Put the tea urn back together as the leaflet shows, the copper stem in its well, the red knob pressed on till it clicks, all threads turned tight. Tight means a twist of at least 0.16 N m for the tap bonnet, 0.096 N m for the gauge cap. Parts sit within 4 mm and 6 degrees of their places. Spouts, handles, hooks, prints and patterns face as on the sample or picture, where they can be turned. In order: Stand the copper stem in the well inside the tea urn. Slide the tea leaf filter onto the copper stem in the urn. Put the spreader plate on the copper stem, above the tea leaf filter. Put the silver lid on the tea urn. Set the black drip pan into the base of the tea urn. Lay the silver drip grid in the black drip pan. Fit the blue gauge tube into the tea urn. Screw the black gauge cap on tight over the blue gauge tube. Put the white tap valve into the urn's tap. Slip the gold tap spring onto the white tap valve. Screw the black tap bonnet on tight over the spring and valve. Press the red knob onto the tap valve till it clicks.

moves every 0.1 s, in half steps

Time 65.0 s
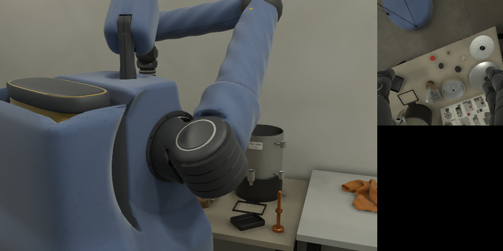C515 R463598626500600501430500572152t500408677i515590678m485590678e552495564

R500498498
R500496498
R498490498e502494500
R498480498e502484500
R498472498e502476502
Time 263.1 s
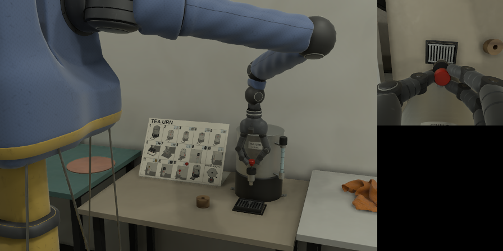C515 R564641653501600500406501535017t500480676i515521678m485520678e587515555

hold
hold
R497504500
R497510500
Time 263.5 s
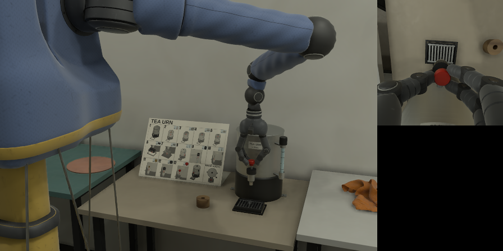C515 R564641653500600500406500535017t500480676i515520677m485519678e587515556

R497514497e497504508
R497518497
R497520497
R499522496497500500500
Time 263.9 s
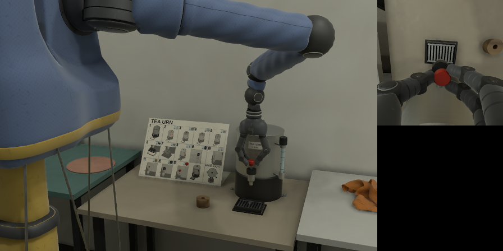C515 R564641653500600500406500535017t500480676i515520677m485519678e587514556

R499524496
R499526496
hold
hold
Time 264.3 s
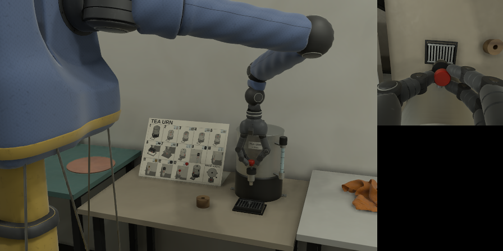C515 R564642654500600500406500535017t500480676i515520677m485519677e586515557

R497512494
R497500494
R497498497
hold
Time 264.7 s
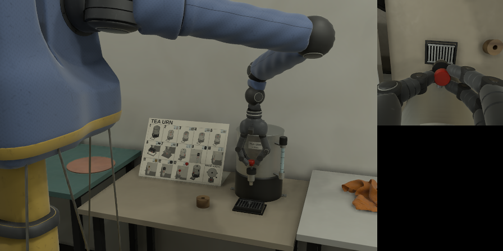C515 R564641654500600499406500535017t500480676i515520677m485519678e587515557

hold
hold
R497494497
R497490497
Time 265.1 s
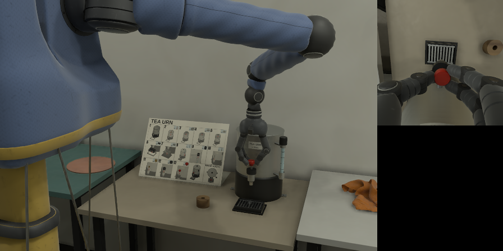C515 R564641653500600499406500535017t500480676i515521677m485520678e587514556

hold
hold
Ri500478491m500476490
R496496498t500514494i500489496m500488496
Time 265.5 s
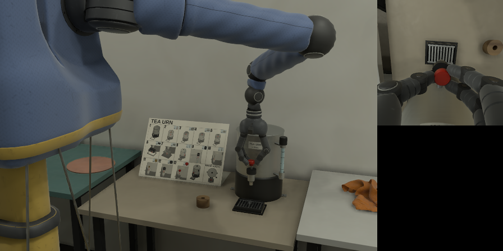C515 R564641653500600499406501535017t500480676i515521677m485520678e587514556

R496498498t500499500i500500501m500500501
Rt500498500i500502500m500502500
Rt500498500i500503500m500503500
Rt500497499i500504499m500504499
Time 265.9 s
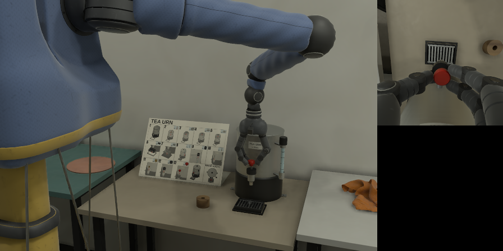C515 R563641653500600499406501535023t500477676i515523678m485522678e587514556

Rt500493500i500507500m500508500
R497494500t500493500i500507500m500508500
R497486500i500504500m500505500
R496470496i500501500
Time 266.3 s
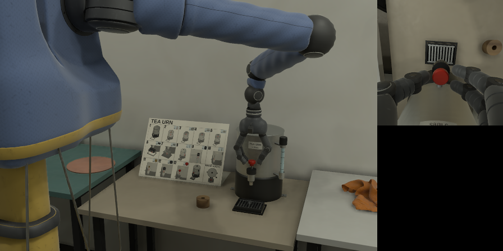C515 R563640653500600499406501535037t500470676i515529678m485529678e587514556

R495454491
R491438481
R485432467e514450474
R479434451e515440467
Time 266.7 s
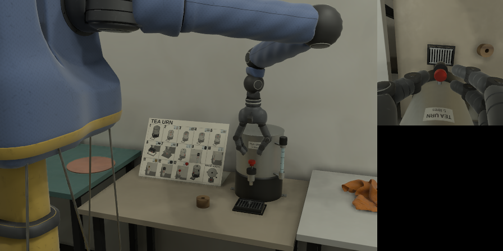C515 R562627648501600500406501535037t500470676i515529678m485529678e589507551

R475438441e516450452
R475450438e513454455
R478460447e510458461
R484478468e505476479
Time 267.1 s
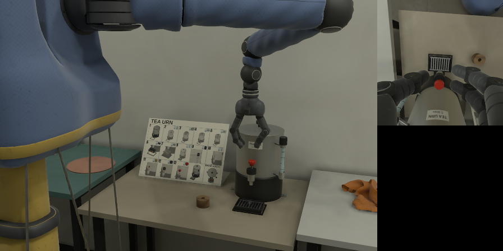C515 R557617636501600500406501535037t500470676i515529678m485529678e592496542

R492492488e500496494
hold
hold
hold
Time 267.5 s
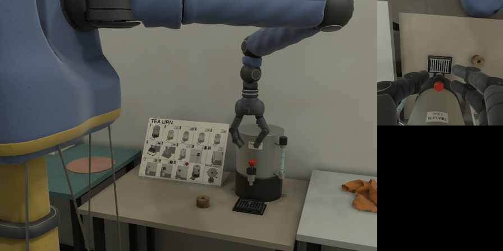C515 R557617636500600499406501535037t500470676i515529678m485529678e592495542

hold
hold
hold
hold
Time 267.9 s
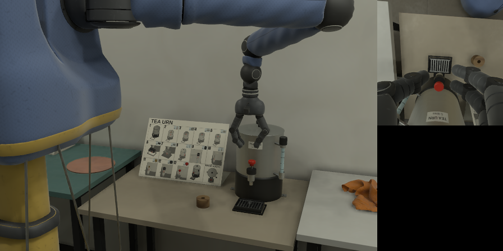C515 R557617636500600499406501535037t500470676i515529678m485529678e592495541

hold
hold
hold
hold
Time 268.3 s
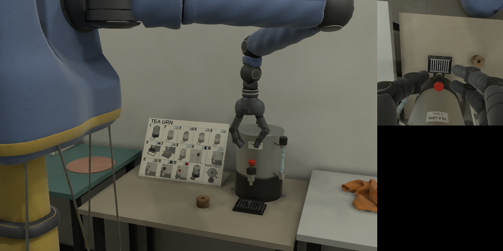C515 R557617636500600499406501535037t500470676i515529678m485529678e592495541

hold
hold
hold
hold
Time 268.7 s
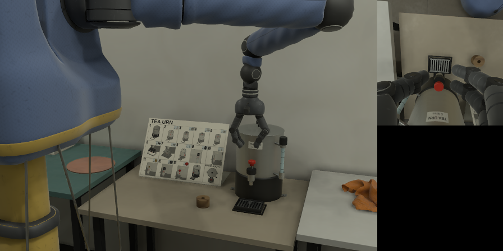C515 R557617636500600499406501535037t500470676i515529678m485529678e592495541

done
